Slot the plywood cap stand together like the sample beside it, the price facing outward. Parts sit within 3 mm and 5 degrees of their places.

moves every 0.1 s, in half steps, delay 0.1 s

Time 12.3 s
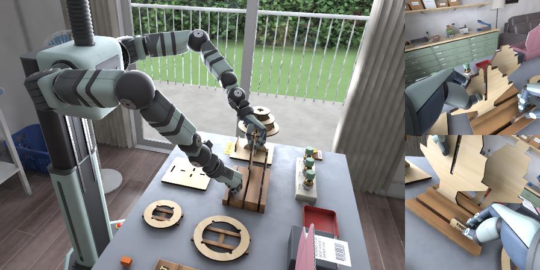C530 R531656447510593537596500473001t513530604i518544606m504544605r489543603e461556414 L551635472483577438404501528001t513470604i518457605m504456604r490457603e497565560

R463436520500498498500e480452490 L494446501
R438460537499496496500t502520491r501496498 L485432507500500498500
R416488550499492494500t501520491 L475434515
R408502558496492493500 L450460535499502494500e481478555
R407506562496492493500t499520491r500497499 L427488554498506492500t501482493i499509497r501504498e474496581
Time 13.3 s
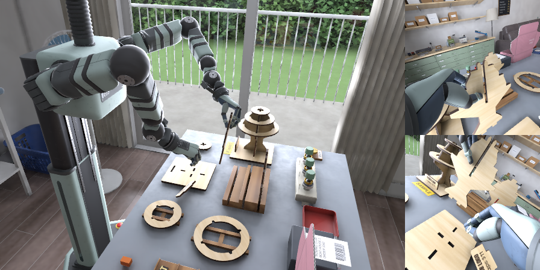C530 R491648473516592535598488484000t513539601i518544606m504541604r490537601e463549423 L525623492489577437406513532000t514469604i517455606m504457604r490460601e482560591

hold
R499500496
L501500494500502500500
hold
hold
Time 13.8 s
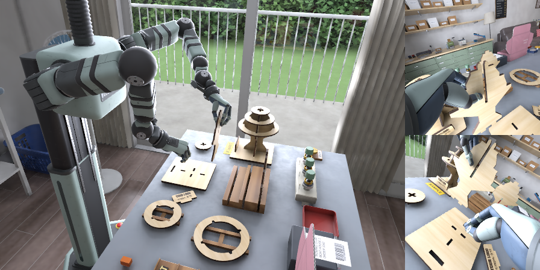C530 R487649475517592535598487485000t513539601i518544606m504541603r491537600e464550425 L522624494489577437407515534001t514469604i519454606m504456604r490459602e481560593

R496498491488494500500
R500500478478488500500
R500502469471484500500
R501502465467482499500
R501502465465482501500
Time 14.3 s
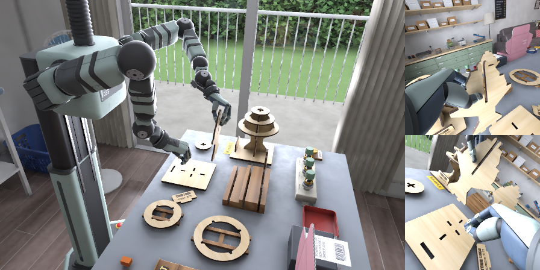C530 R487650470514597520599486497000t513539601i518544606m504541603r491537600e463545428 L521624494489577437407515534001t514469604i519454606m504456604r490459602e481560593

R501502467465482501500
R499502467465482499500
R499504467465482499500
R499504465467482501500
R499504464467484501500
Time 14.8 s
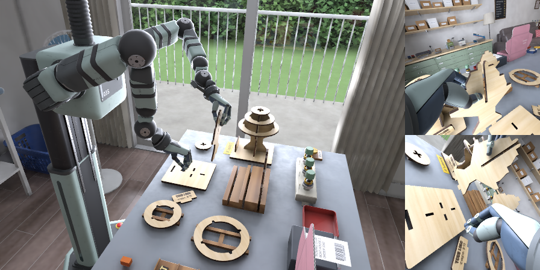C530 R488651460513599491598488518000t513539601i518544606m504541603r491537600e462541436 L521624494489577437407515534001t514469604i519454606m504456604r490459602e481560593

R499504465467484499500
R499506467465482499500
R500512469467482501500
R498522472471484500500e513530505
R498536480482490500500e520548488
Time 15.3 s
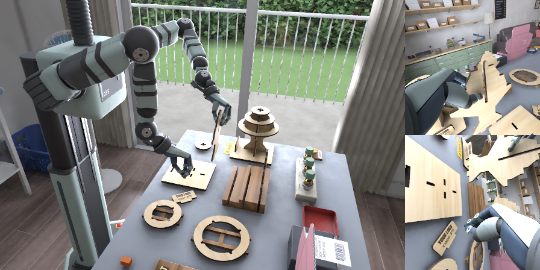C530 R489653451517592464593497536000t513539601i518544606m504541603r491537600e464544443 L521624494489577437407515534001t514469604i519454606m504456604r490459602e481560593

R496540491492496500500e520552486
R497526496e511532496
hold
R496500501500500500500
hold
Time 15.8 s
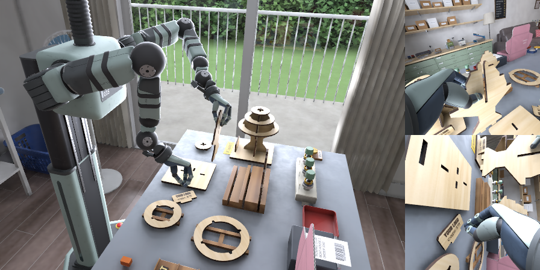C530 R489660448518589458592499539000t513539601i518544606m504541603r491537600e467551441 L521624494489577437407515534001t514469604i519454606m504456604r490459602e481560593

hold
hold
hold
hold
R498500498
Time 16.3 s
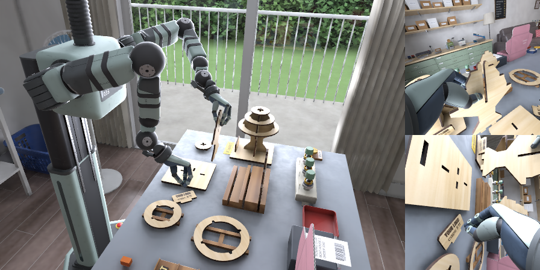C530 R489660448518589458592500539000t513539601i518544606m504541603r491537600e467551441 L521624494489577437407515534001t514469604i519454606m504456604r490459602e481560593

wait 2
R498498498
hold
Rt503510495i500495498m500497498
Rt501498501i500509502m500494493r500497497
Rt499476505i499527502m501490479r502491485
Rt498462504i499537500m502493466r502491468
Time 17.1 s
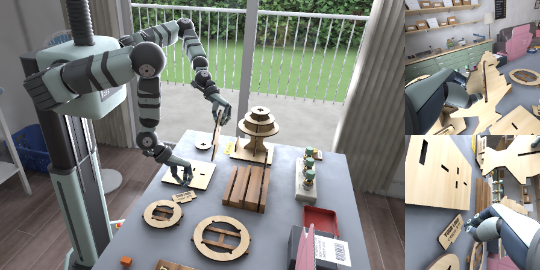C530 R489660448518589458592500539000t514538602i518547607m503538600r491536599e467551441 L521624494489577437407515534001t514469604i519454606m504456604r490459602e481560593

Rt497460501i496536496m502500468r501498463
Rt499469497m500505480r499505472
Ri496515496r499506486
Rt501491498i498508497
Rm500501499
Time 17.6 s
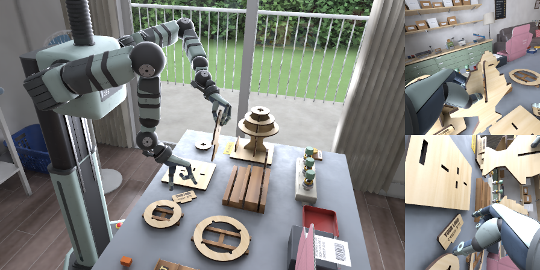C530 R489660448518589458592500539057t512492603i514586605m505536563r492533557e467551441 L521624494489577437407515534001t514469604i519454606m504456604r490459602e481560593

hold
hold
R496510499
R496520499
R496524499
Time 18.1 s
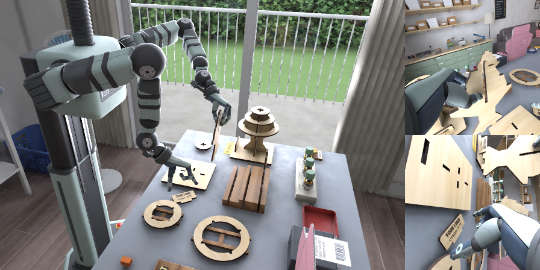C530 R489662448518589458592500539059t512489603i513586605m506537562r492533556e467553441 L521624494489577437407515534001t514469604i519454606m504456604r490459602e481560593

R498524498
R498522498
R496520499
R496512499
R496504499
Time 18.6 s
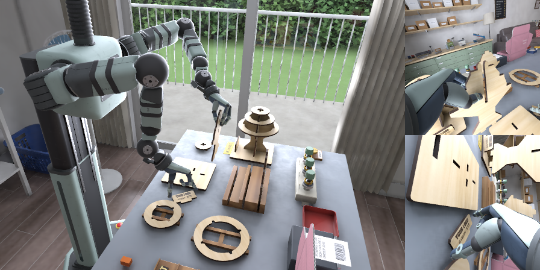C530 R488668448518589458592500539059t512489603i513586605m506537562r492533556e469558441 L521624494489577437407515534001t514469604i519454606m504456604r490459602e481560593

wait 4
R498500498
R498504498502500502500
R498508500
R498508500
R498510500
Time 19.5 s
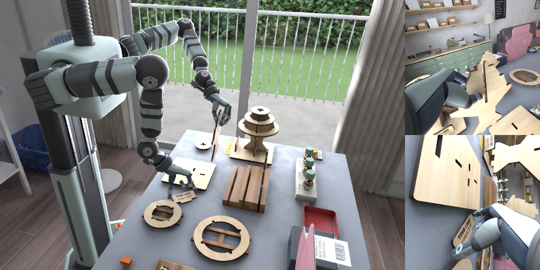C530 R489669448517590459592500539060t512489603i513586605m506537562r492533556e469559441 L521624494489577437407515534001t514469604i519454606m504456604r490459602e481560593

R498510498
R496508499
R496508499
R498498498i501503499
hold
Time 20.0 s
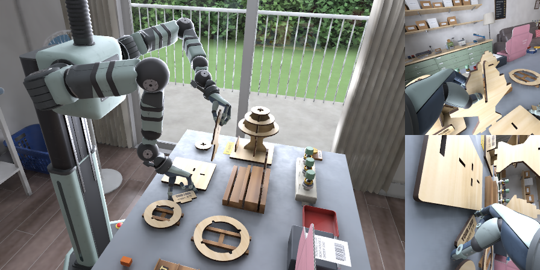C530 R489670448518590459592499539060t511489603i512587604m506537562r492533556e469560441 L521624494489577437407515534001t514469604i519454606m504456604r490459602e481560593

Ri502504499
Ri501504499
hold
hold
Rt500509502i500497501
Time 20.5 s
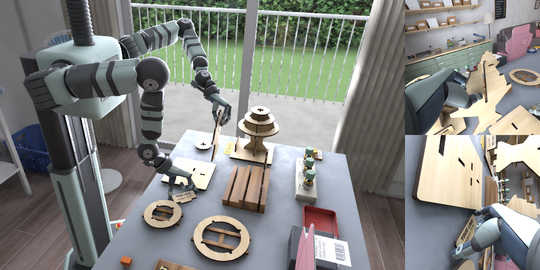C530 R489670448517590459592500539061t512489603i513590604m506537562r492533556e469560441 L521624494489577437407515534001t514469604i519454606m504456604r490459602e481560593

Rt501511502i500495502
hold
Rt501507501i500495501
Rt501503501i500497501
Rt501506501i500494502m500500498r500500498
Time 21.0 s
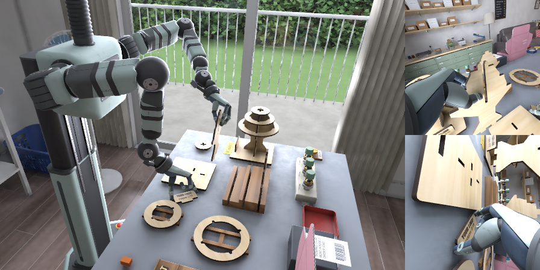C530 R489670448517590459592500539053t511496604i513587604m506537562r492533556e469560441 L521624494489577437407515534001t514469604i519454606m504456604r490459602e481560593

Rm500500497
Rt501508501i500493502r500500497
Rm500500497
hold
Rm500500497r500500498
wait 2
Rm500500499r500501498
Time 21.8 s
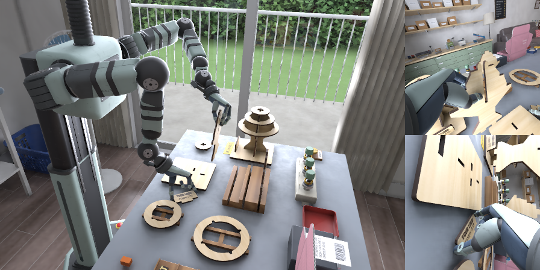C530 R489670448517590459592500539053t511496604i512586605m506537556r492534550e469560441 L521624494489577437407515534001t514469604i519454606m504456604r490459602e481560593

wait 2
R496496499
R496490499
R498484498
R498480498
R498480498r500501500
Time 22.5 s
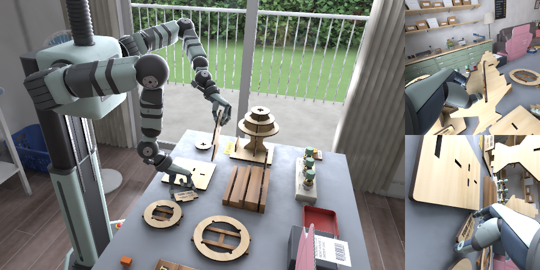C530 R489667448517590459592500539044t512502605i512581606m506537556r492534550e469557441 L521624494489577437407515534001t514469604i519454606m504456604r490459602e481560593

R498480498t500503500i500498500
R498480500
R496484501t500498499i500503499m500500507r500499506
R496492499t500501500i500501499
Rt500501499i500499499r500499505
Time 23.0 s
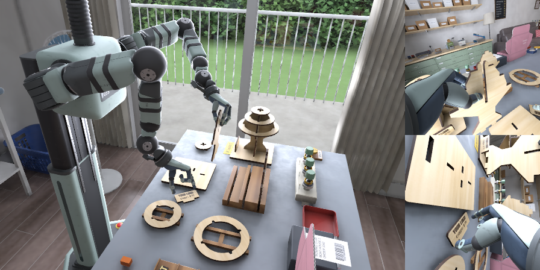C530 R488663448517590459592500539042t512504605i512580606m506536561r492534554e468553441 L521624494489577437407515534001t514469604i519454606m504456604r490459602e481560593

Rt500503500
Rt500503500i500497500
Rt500504500i500496500
Rt500503500i500496500
Ri500496500
Rt500502500i500496500
Rt500502500i500496500
Rt500503500i500496500
Rt500503500i500496500
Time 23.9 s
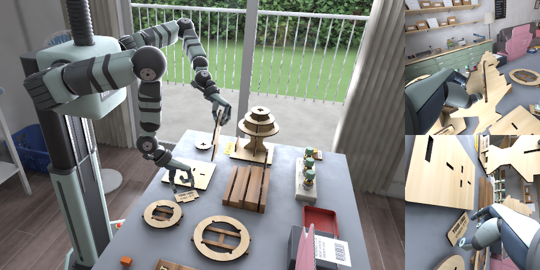C530 R489663448517590459592500539030t512511605i513570606m506537563r492534556e468553441 L521624494489577437407515534001t514469604i519454606m504456604r490459602e481560593

Rt500503500i500496500
Rt500504500i500495500
Rt500504500i500495500
Rt500504500i500495500
Rt500504500i500494500
Rt500504500i500494500
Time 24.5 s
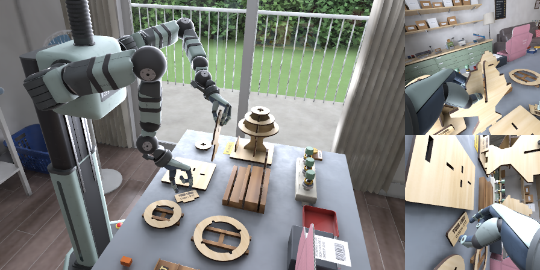C530 R489663448517590459592500539020t512517605i513562606m506537563r492534556e468553441 L521624494489577437407515534001t514469604i519454606m504456604r490459602e481560593

Rt500504500i500494500
Rt500505500i500494500
Rt500505500i500494500
Rt500505500i500494500
Rt500505500i501494500
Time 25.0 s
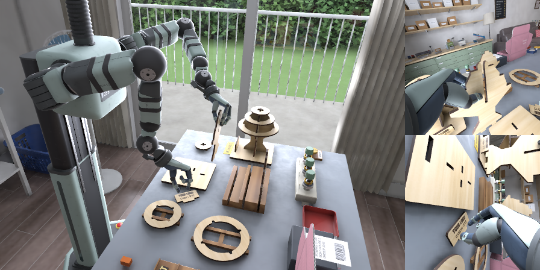C530 R489663448517590459592500539009t513523605i513553606m506537563r492534556e468553441 L521624494489577437407515534001t514469604i519454606m504456604r490459602e481560593

Rt500505500i501493500
Rt500505500i501493500
Rt500505500i501493500
Rt500505500
Rt500499500i499506500
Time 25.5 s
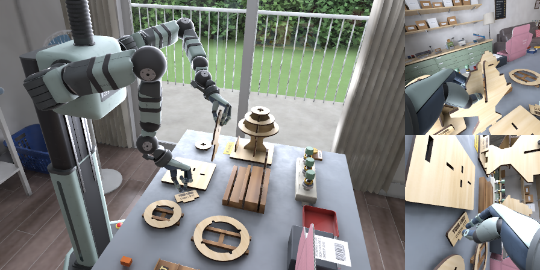C530 R489663448517590459592500539000t513530605i514543605m506537563r492534556e468553441 L521624494489577437407515534001t514469604i519454606m504456604r490459602e481560593

Rt500494500i499511500
Rt500490500i499509500
Rt500489500i499512500
Rt500488500i500511500
Rt500488500i500512500
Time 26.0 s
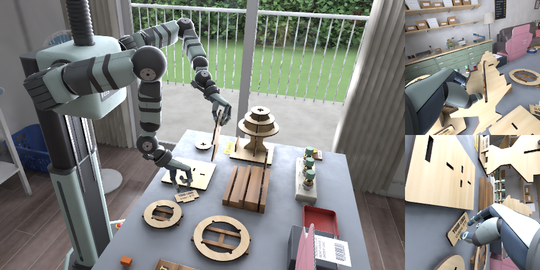C530 R489663448517590459592500539016t513519605i513558606m506537563r492534556e468553441 L521624494489577437407515534001t514469604i519454606m504456604r490459602e481560593

Rt500488500i500513500
Rt500488500i500513500
Rt500488500i500513500
Rt500488500i500512500
R500504500t500491500i499512499
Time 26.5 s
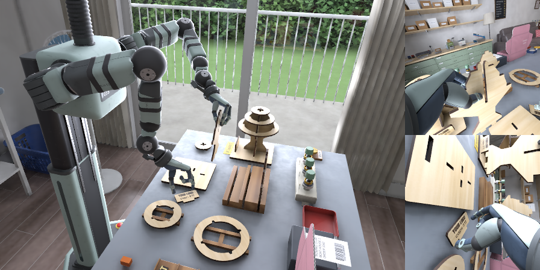C530 R489663448517590459592500539044t513501605i513578606m506537563r492534556e468553441 L521624494489577437407515534001t514469604i519454606m504456604r490459602e481560593

R502508502500502498500t500490499i500510499
R504512501t500492498i500507498
R506514501502502498500
R506514499501502496500
R504512499
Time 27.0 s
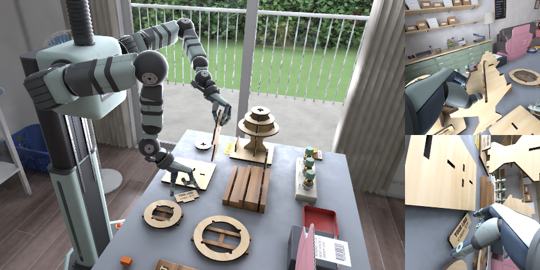C530 R491667448518589459593498537059t513490603i513585605m506537563r492534556e469557441 L521624494489577437407515534001t514469604i519454606m504456604r490459602e481560593

R502508500
hold
hold
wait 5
R498502498
R498506498500502498500
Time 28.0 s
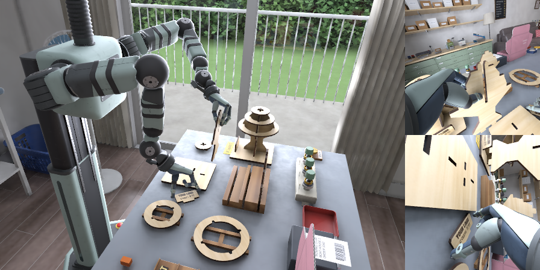C530 R491668448519589459593498537059t512490603i513585605m506537563r492534556e469559441 L521624494489577437407515534001t514469604i519454606m504456604r490459602e481560593

R498508498
R498508498502500498500
R498506498
R498506498
hold
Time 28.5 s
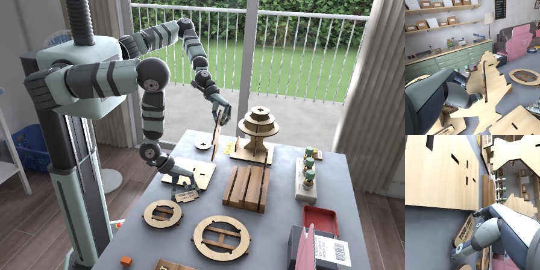C530 R491670448520589459593496537059t512489603i513585605m506537563r492534556e469561441 L521624494489577437407515534001t514469604i519454606m504456604r490459602e481560593

hold
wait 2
Rt502501501
Rt501509502i500497500
R496502499500500500500t501510501i500495500
R496502499498500502500t501506501i500496500
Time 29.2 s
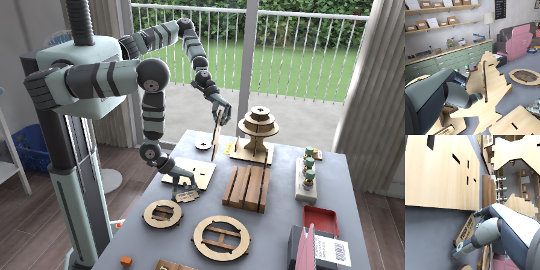C530 R491670448519589459593497537056t512491603i513583606m506537563r492534556e469561442 L521624494489577437407515534001t514469604i519454606m504456604r490459602e481560593

Rt501503502i500499500m500500499
R498502498500500500500t501505502i500497501m500500497r500500498
Rt501506502
Rt501508502i501496501m500500497r500500497
Rm500500497
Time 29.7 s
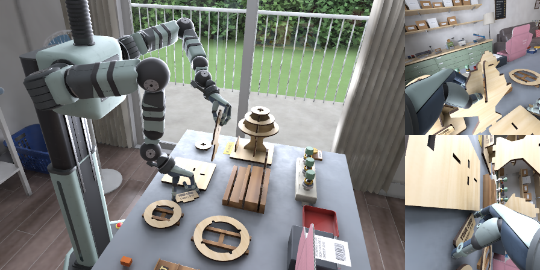C530 R491670448519589459593498537056t511492604i512583606m506537559r492534553e469561442 L521624494489577437407515534001t514469604i519454606m504456604r490459602e481560593

hold
Ri501495501m500500497r500500498
hold
hold
R498500498i501494501r500501498
R498498498
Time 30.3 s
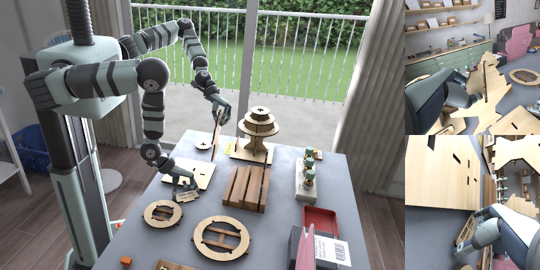C530 R491670448519589459593498537055t511492604i512583606m506537556r492534551e469561442 L521624494489577437407515534001t514469604i519454606m504456604r490459602e481560593

R498496498
R498494498
R498492500
R496490501
R496488501
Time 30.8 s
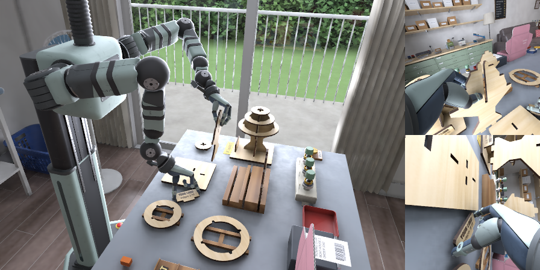C530 R491669448519589459593498537054t512493604i513582606m506537556r492535549e469560442 L521624494489577437407515534001t514469604i519454606m504456604r490459602e481560593

R498486498
R498486498
R498486498
hold
hold
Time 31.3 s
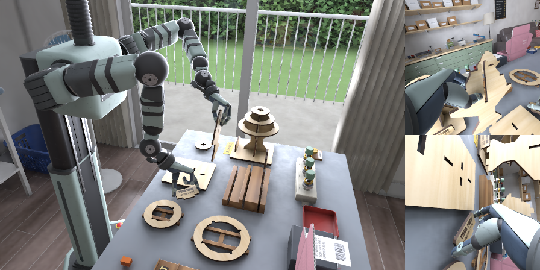C530 R491666448519589459593497537054t512493604i513582606m506537556r492535549e468557441 L521624494489577437407515534001t514469604i519454606m504456604r490459602e481560593

hold
R496484503508504500500
R493470506516506501500
R491470508524510499500
R489480508531512500500
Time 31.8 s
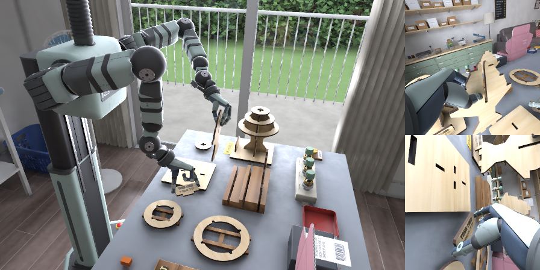C530 R491661449517593468595494532054t512493604i513582606m506537556r492535549e467551437 L521624494489577437407515534001t514469604i519454606m504456604r490459602e481560593

R490486510535514501500
R490488512537514501500
R490490512537514501500
R490490512537512501500
R490490512535512501500
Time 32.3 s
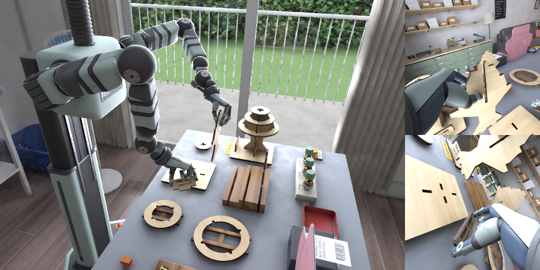C530 R489659453514599498598487517054t512493604i513582606m506537556r492535549e462549422 L521624494489577437407515534001t514469604i519454606m504456604r490459602e481560593

R490492512537514501500
R488494513537514501500
R488494513537514501500
R490494512537514501500
R490494512535514499500
